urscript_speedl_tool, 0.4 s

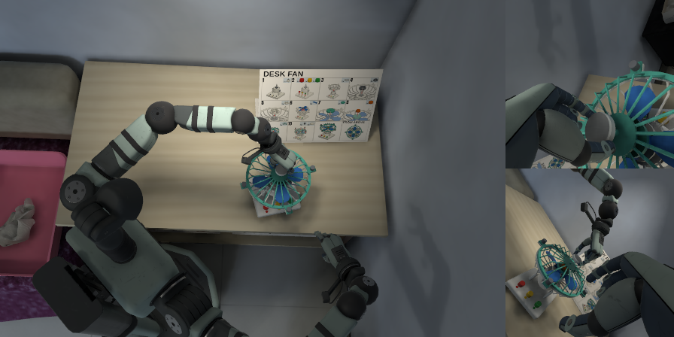R 257 1271 274, -16 92 35, -36 -39 85, 35, tips 13 6 105, 13 72 106, 6 37 62, -8 34 55. L 163 1349 529, 2 100 2, -90 1 43, 22, tips 13 -15 104, 12 -61 105, 5 -38 53, -8 -35 47. Base. Camera 1580, 5 93 37, 100 -5 0

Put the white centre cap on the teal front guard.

speedl(in_tool([0.000, 0.000, 0.000, 0.00, 0.00, 0.00]), a=5) # right
rq_move(142) # right
set_thumb([0.000, 0.000, 0.000]) # right
set_index([0.000, 0.000, 0.000]) # right
set_middle([0.000, 0.000, 0.000]) # right
set_ring([0.000, 0.000, 0.000]) # right
speedl(in_tool([0.006, 0.004, 0.029, -0.02, 0.03, 0.00]), a=5) # left
rq_move(235) # left
set_thumb([0.000, 0.000, 0.000]) # left
set_index([0.000, 0.000, 0.000]) # left
set_middle([0.000, 0.000, 0.000]) # left
set_ring([0.000, 0.000, 0.000]) # left
set_base([0.000, 0.000, 0.000])
